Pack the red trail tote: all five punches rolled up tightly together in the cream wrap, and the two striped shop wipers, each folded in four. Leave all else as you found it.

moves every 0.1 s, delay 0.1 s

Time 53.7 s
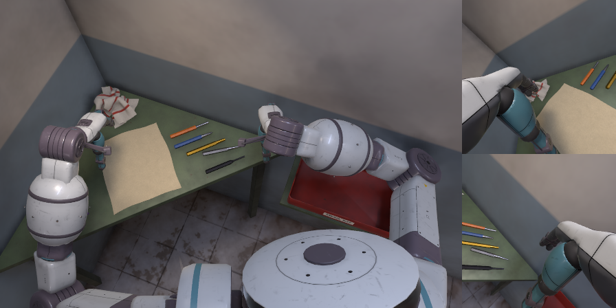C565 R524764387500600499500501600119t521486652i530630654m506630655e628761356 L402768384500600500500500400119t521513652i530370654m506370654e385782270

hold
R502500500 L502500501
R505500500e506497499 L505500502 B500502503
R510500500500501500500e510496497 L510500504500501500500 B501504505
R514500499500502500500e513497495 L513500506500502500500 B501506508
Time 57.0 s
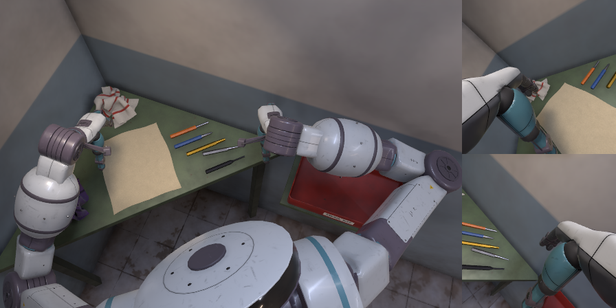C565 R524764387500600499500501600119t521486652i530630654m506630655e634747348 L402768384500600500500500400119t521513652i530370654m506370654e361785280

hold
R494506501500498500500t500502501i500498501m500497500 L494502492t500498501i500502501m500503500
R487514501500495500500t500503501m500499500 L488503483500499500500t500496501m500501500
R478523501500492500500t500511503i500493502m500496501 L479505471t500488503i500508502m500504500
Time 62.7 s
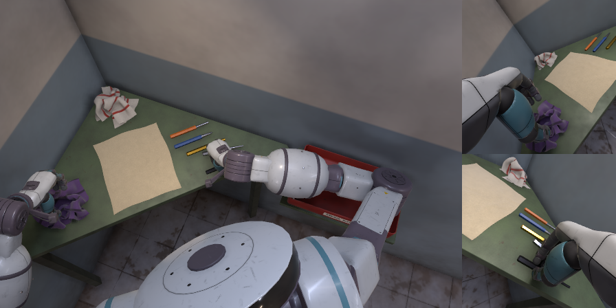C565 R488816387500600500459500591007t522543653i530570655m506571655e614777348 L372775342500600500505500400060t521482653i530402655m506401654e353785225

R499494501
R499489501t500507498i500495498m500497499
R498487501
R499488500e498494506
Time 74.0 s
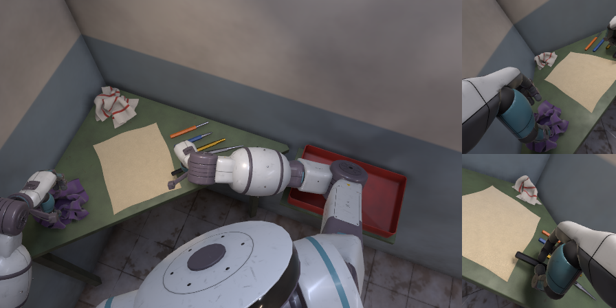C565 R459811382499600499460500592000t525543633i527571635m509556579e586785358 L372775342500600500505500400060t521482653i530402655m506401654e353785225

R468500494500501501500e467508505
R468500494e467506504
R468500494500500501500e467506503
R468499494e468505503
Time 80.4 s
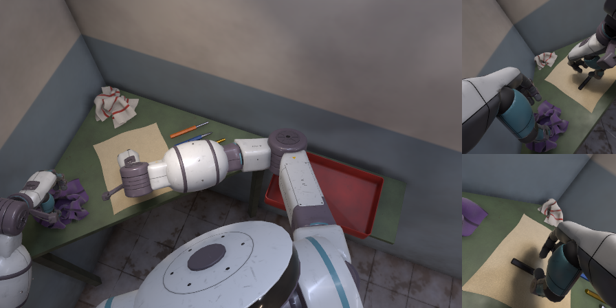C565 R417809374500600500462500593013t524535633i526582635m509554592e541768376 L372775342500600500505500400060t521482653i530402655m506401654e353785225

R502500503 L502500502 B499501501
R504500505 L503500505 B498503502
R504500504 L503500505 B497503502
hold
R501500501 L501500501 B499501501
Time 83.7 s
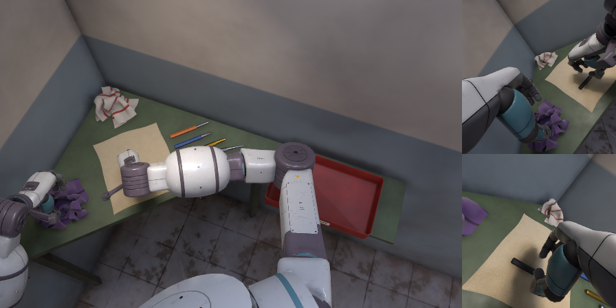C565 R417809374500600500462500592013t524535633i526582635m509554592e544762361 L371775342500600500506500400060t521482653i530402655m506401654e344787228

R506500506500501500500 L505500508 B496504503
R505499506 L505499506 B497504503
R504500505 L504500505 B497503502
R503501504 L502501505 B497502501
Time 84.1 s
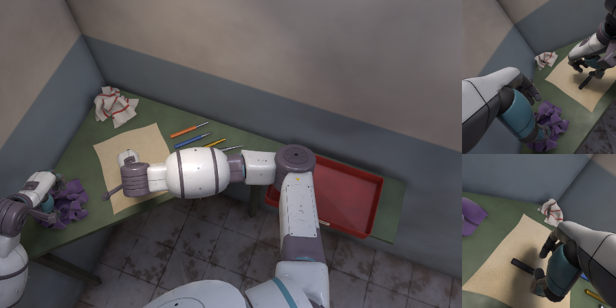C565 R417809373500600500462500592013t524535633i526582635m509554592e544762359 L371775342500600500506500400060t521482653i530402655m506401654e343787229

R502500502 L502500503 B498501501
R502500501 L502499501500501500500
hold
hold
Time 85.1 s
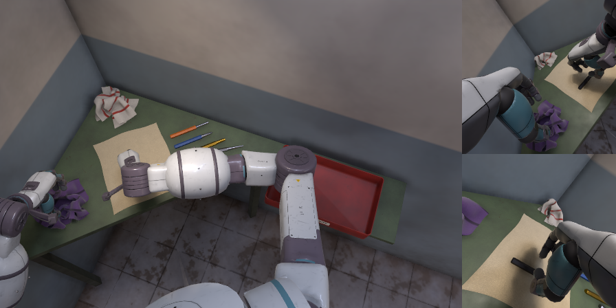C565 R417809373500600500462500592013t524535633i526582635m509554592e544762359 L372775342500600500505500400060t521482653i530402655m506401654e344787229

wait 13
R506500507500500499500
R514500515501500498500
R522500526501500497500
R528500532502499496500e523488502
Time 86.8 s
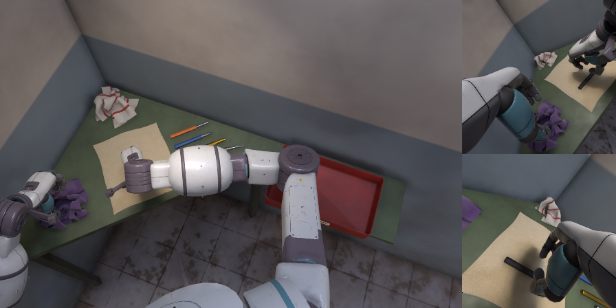C565 R421809378502600501462500592013t524535633i526582635m509554592e546761359 L372775342500600500505500400060t521482653i530402655m506401654e344787229

R531499536502499496500e525486502
R531499535502500496500e524487500
R531500535502500496500e522488499
R531499535502500496500e522488499
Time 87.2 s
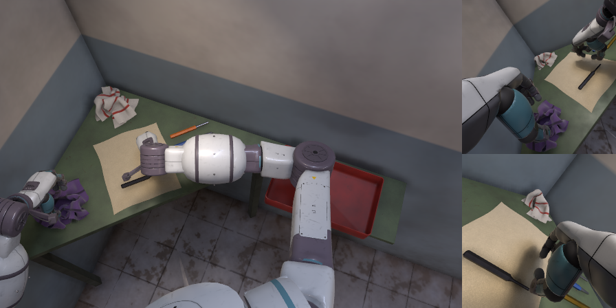C565 R434809392508600503461500592013t524535633i526582635m509554592e556756359 L372775342500600500505500400060t521482653i530402655m506401654e344787229

R532501535502500496500e521490499
R531500535502499496500e519490499
R532500536502499495500e518490499
R530500535502500496500e515491498
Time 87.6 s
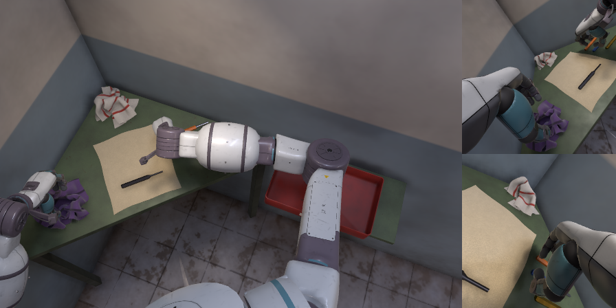C565 R447809407514599506460500592013t524535633i526582635m509554592e564752359 L372775342500600500505500400060t521482653i530402655m506401654e344788229

R527505534502500496500e512494498
R522510531e508497498
R514517524501500498500
R506517516
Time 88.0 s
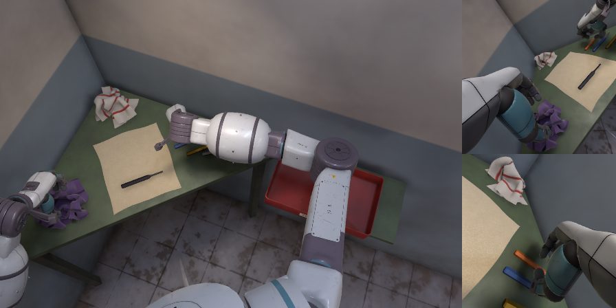C565 R458812421519598508460500592013t524535633i526582635m509554592e569749358 L372775342500600500505500400060t521482653i530402655m506401654e344787229

R501512507
R500504502
hold
hold
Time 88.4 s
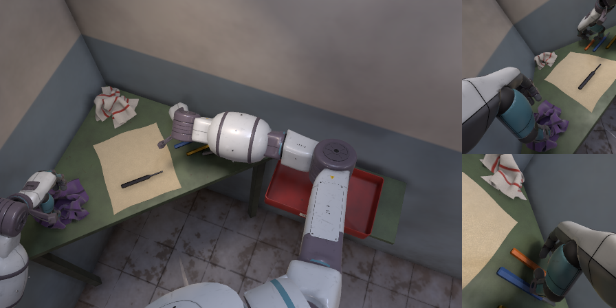C565 R458816424519598508460500592013t524535633i526582635m509554592e569750358 L372775342500600500505500400060t521482653i530402655m506401654e344787229

R500502500
R499505501
R499508501
R499509500
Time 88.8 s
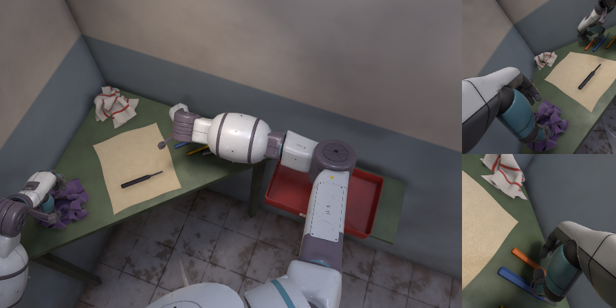C565 R458817424519598508460500592013t524535633i526582635m509554592e569751358 L372775342500600500505500400060t521482653i530402655m506401654e344787229

R499508500
R499506500
R500504501
R500505502
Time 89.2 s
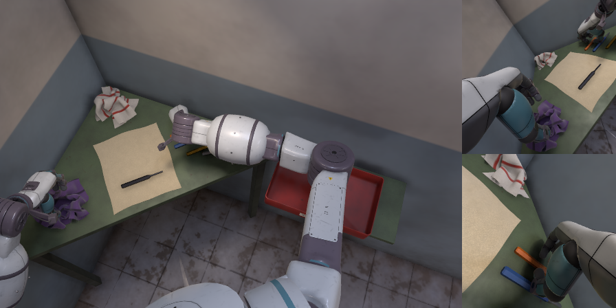C565 R457819424519598508460500592013t524535633i526582635m509554592e568752357 L372775342500600500505500400060t521482653i530402655m506401654e344787229

R500507503
R499508503
R500508503
R500508502
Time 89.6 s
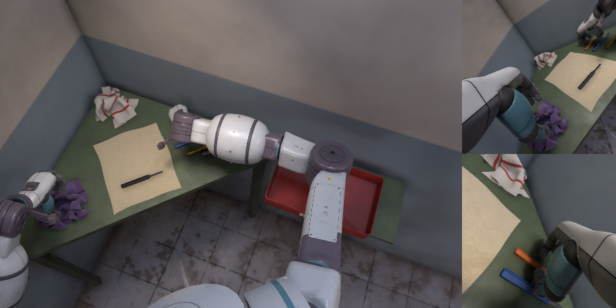C565 R457820425519598508460501592013t523535633i526582635m509554592e567753358 L372775342500600500505500400060t521482653i530402655m506401654e344787229

Rt502500500
R501508501
hold
Rt503500501
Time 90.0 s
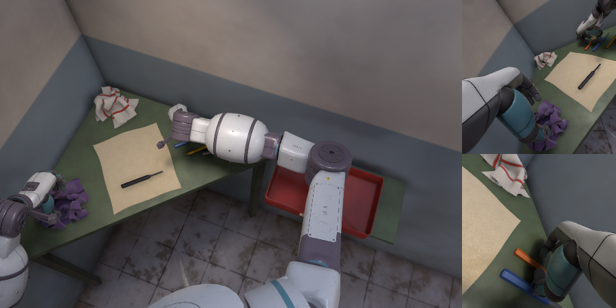C565 R457820425520598507460501592013t523535633i526582635m509554592e566753358 L372775342500600500505500400060t521482653i530402655m506401654e344787229

R501507500
R501503500
R501499500t502500500i500499500
R500499501t502501500
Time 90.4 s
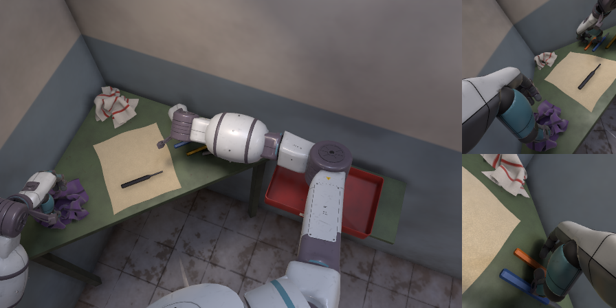C565 R457820425520598507460501592013t524534634i526582635m509554592e566753358 L372775342500600500505500400060t521482653i530402655m506401654e344787229

R498500501t500502500i500498500
R497500502t500502499i500498499
R496501504t500504499i500497499m500500498
R496501505m500500497
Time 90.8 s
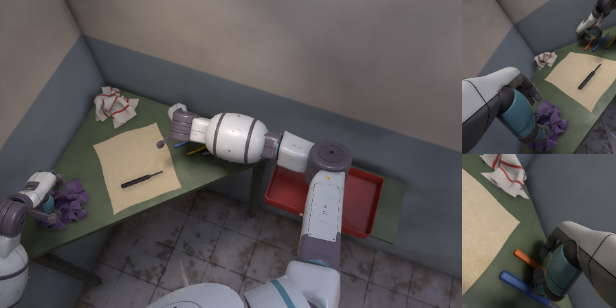C565 R456819426519598508460500592011t524536633i526580635m509554592e566753358 L372775342500600500505500400060t521482653i530402655m506401654e344787229

R496501504t500503499i500498499m500500496
R497500503m500500497e497497502
R497500502t500502500i500498500m500500497
R499502501
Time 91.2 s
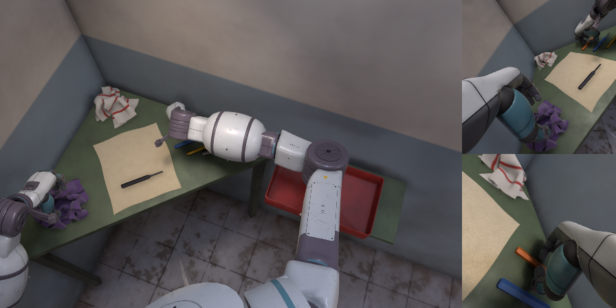C565 R455820428519598509460500592006t524539632i526577634m509554587e564752359 L372775342500600500505500400060t521482653i530402655m506401654e344787229

R500505500t500502500i500498500
R500506501t500499501i500502501m500500506
R500506501t500498501
R500504500
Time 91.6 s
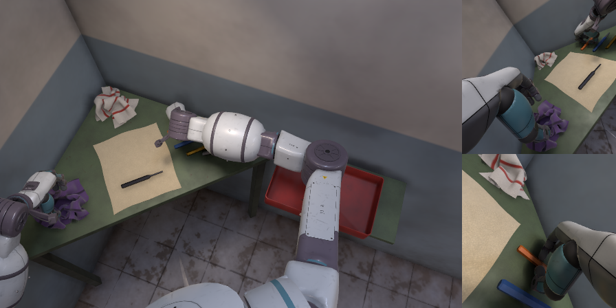C565 R454821428519598509460500592005t524540633i527576634m509554590e564753358 L372775342500600500505500400060t521482653i530402655m506401654e344787229

Rt500498501i499503502
Ri499503502
Ri499504502
Rt500501501i499501502
Rt500505501i500497502
R500503500t500505500
Rt500499500i500496501
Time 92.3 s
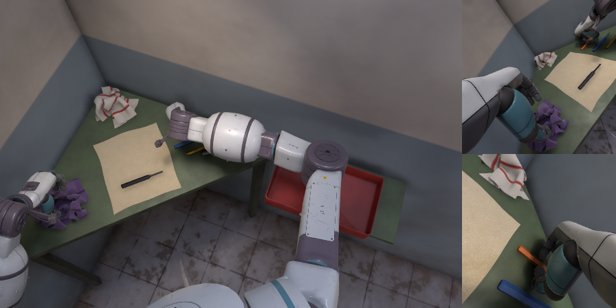C565 R454821428519598509460499592005t524540634i526576635m509554593e564753358 L372775342500600500505500400060t521482653i530402655m506401654e344787229

Ri500496501
Rt500500499i500500501
Rt500504498i500499499m500500499
Ri500499499m500500496
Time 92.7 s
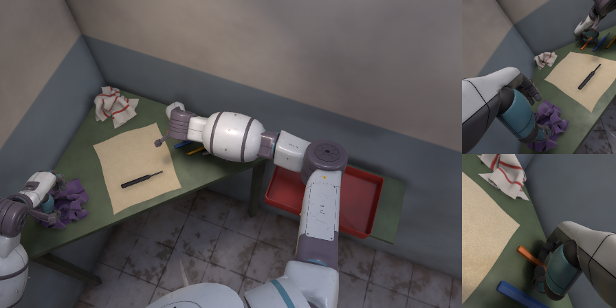C565 R454821428519598509460499592002t524540633i527572635m509554593e564753358 L372775342500600500505500400060t521482653i530402655m506401654e344787229

Rt501504499
Ri500498500m500500496
Rm500500496
Rm500500496
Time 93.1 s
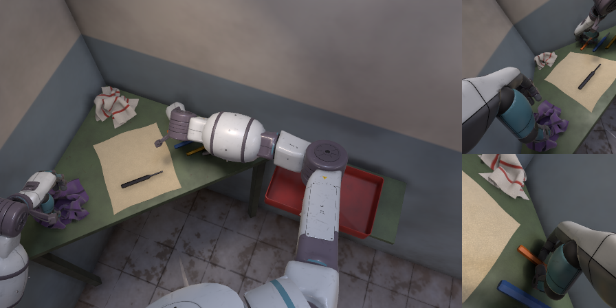C565 R454821428519598509460499592000t524543632i527572634m509554588e564753358 L372775342500600500505500400060t521482653i530402655m506401654e344787229

Rm500500496
hold
R501502500
R500499499
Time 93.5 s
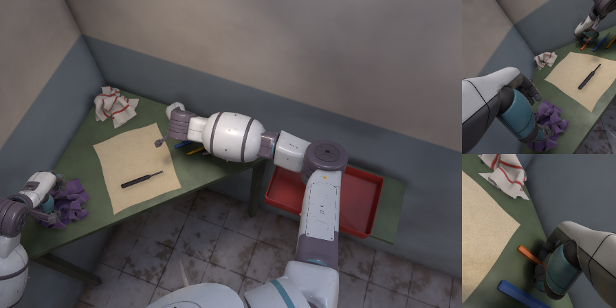C565 R454821428519598509460499592000t524543633i527572634m509554583e564753358 L372775342500600500505500400060t521482653i530402655m506401654e344787229

R500495499
R500492499i500497499m500501499
R500490500t500503499
R500490499t500502500i500498500
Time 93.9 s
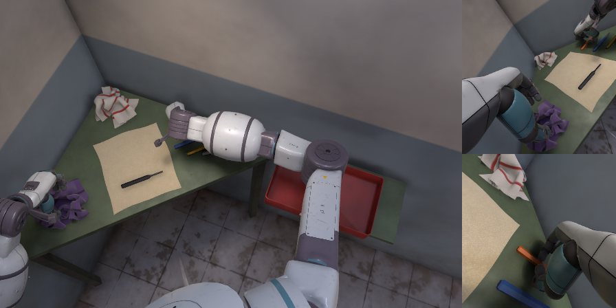C565 R454819428519598509460500592000t524543633i527572635m509554583e564753359 L372775342500600500505500400060t521482653i530402655m506401654e344787229

R499490499t500501500m500500501
R499490499t500502499i500498499m500500502
R499490500m500500501
R500494500i501497498
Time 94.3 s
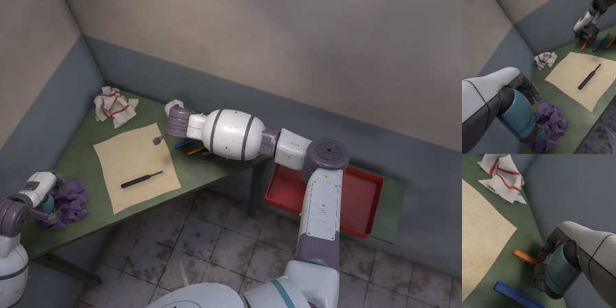C565 R454815427519598509460500592000t524543633i527572636m509555583e564751359 L372775342500600500505500400060t521482653i530402655m506401654e344787229

Rt500503498m500500498
Rm500500497
Rm500501497
R500499499t500504499i500496498m500501498
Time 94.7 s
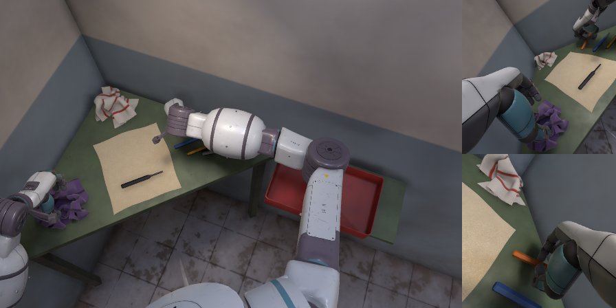C565 R454814427519598509460500592000t524544633i527572635m509555582e564751359 L372775342500600500505500400060t521482653i530402655m506401654e344787229

R499494496499500502500m500500498e503495501
R496490493498500504500
R493486488498500505500
R489487482497500506500
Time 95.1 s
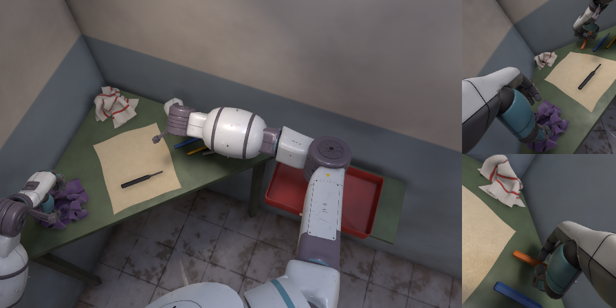C565 R453812426517598507460500592000t524544633i527572635m509555579e565749359 L372775342500600500505500400060t521482653i530402655m506401654e344787229

R484490479497500507500
R481495478497501507500
R480499477497501506500
R480499477497501506500e496505499
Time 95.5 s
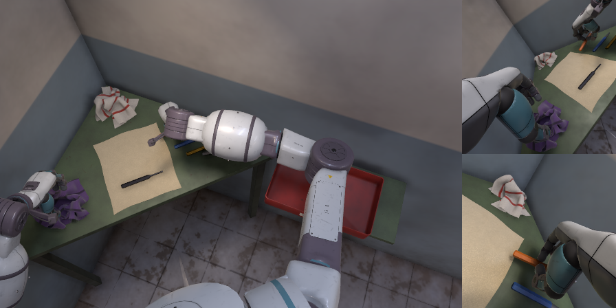C565 R447808418508600504460500592000t524544633i527572635m509555579e566751359 L372775342500600500505500400060t521482653i530402655m506401654e344787229

R480500477497501506500e496505499
R481499477497501507500e496506499
R481500477497501507500
R481499477497501506500
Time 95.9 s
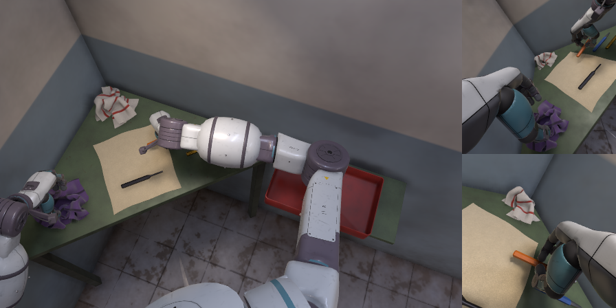C565 R439808408499600499462500592000t524544633i527572635m509555579e564754358 L372775342500600500505500400060t521482653i530402655m506401654e344787229

R481501476498500504500
R481502475499500503500
R482503476e488506501
R482503475
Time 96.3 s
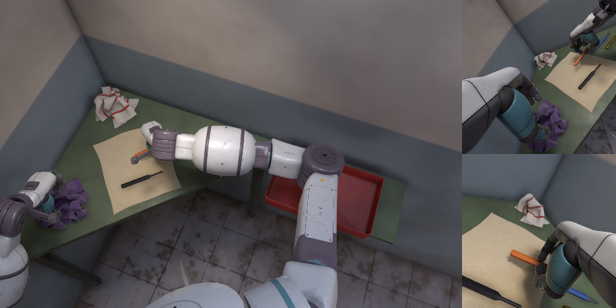C565 R431808398492600497463500593000t524544633i527571635m509555579e561758357 L372775342500600500505500400060t521482653i530402655m506401654e344787229

R482504475
R482505474
R481504474
R482504475e483506500
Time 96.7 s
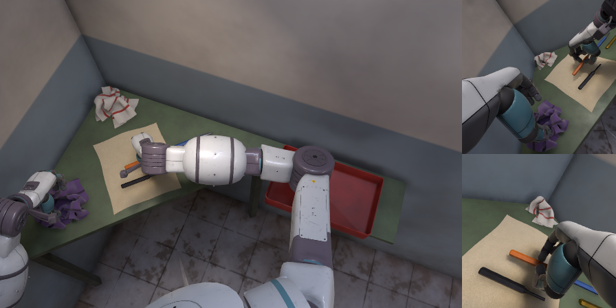C565 R423810387492600497463500593000t524544633i527571635m509555579e555761357 L372775342500600500505500400060t521482653i530402655m506401654e343788229

R485503480
R490501486
R495501492
hold
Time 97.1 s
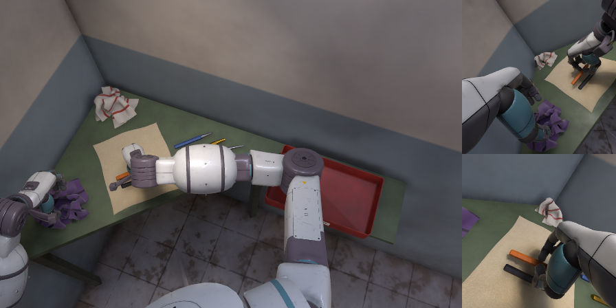C565 R417811379492600497463500593000t524544633i527571635m509555579e549763357 L372775342500600500505500400060t521482653i530402655m506401654e344787229

hold
R502501500
R503502500
R504504500499499501500
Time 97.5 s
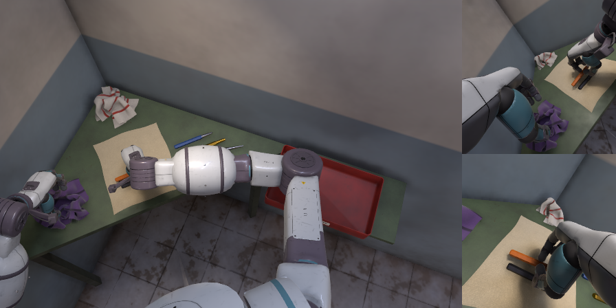C565 R417812378492600497463500593000t524544633i527571635m509555579e549764357 L372775342500600500505500400060t521482653i530402655m506401654e344787229

R505505500499498501500
R505506500
R504506500500499501500
R502507500
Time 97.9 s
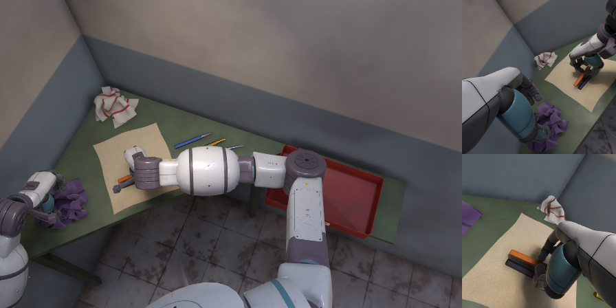C565 R419814378491599496461500592000t524544633i527571635m509555579e551764356 L372775342500600500505500400060t521482653i530402655m506401654e344787229

R501507500
R500506500
R500504501
R500502500
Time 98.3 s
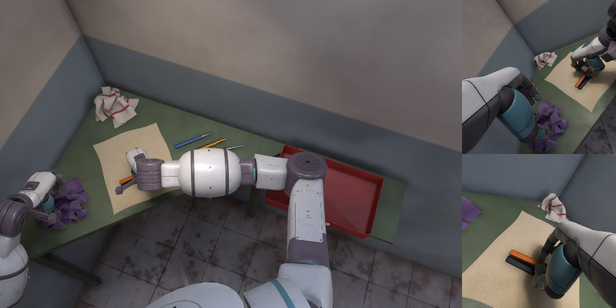C565 R419817378490599496461500592000t524544633i527571635m509555579e552766355 L372775342500600500505500400060t521482653i530402655m506401654e344787229

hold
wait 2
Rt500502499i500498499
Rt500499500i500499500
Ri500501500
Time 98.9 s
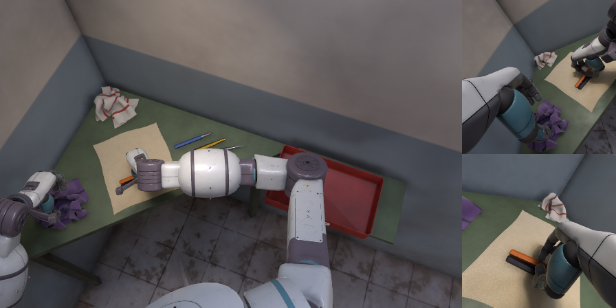C565 R419817378490599496461500592000t524544633i527572635m509555579e552766355 L372775342500600500505500400060t521482653i530402655m506401654e344787229

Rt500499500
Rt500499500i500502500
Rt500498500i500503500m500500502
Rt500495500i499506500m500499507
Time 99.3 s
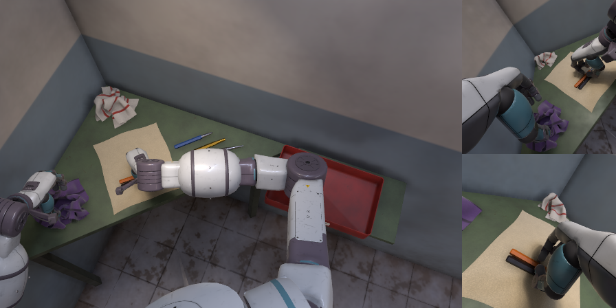C565 R419817378490599496461500592001t524543633i527573635m509555579e552766355 L372775342500600500505500400060t521482653i530402655m506401654e344787229

Rt500492500i499508500m500500507
Rt500494500m500500508
Rm500500507
Rm500500506
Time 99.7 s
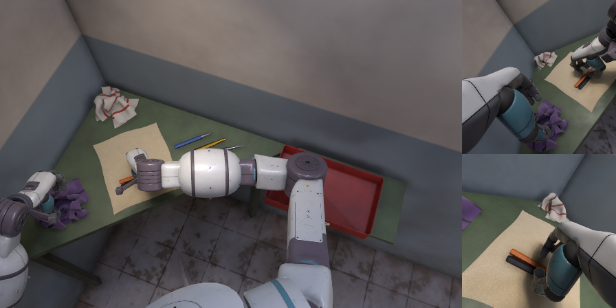C565 R419817378490599496461500592012t524536633i526581635m509555587e552766355 L372775342500600500505500400060t521482653i530402655m506401654e344787229

hold
hold
hold
R500494500
R500488500e500492504
